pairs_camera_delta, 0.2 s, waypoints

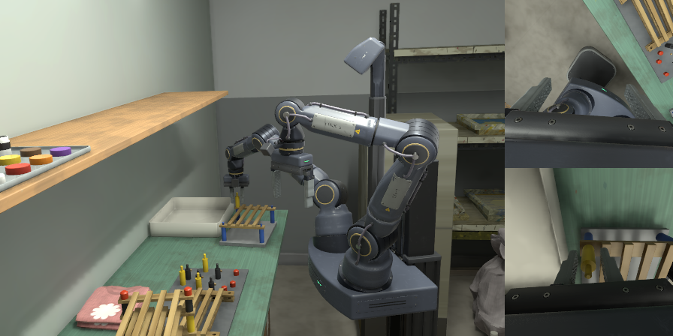R -68 149 2224, 4 97 24, 99 -1 -14, 33. L 104 77 1268, 4 97 24, -61 -17 77, 110. Base. Camera 793, -4 -97 -24

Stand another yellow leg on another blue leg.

R: position x=-1 y=-3 z=-1 | L: position x=+0 y=+0 z=+0 rotation rx=+0.1 ry=+0.0 rz=+0.0
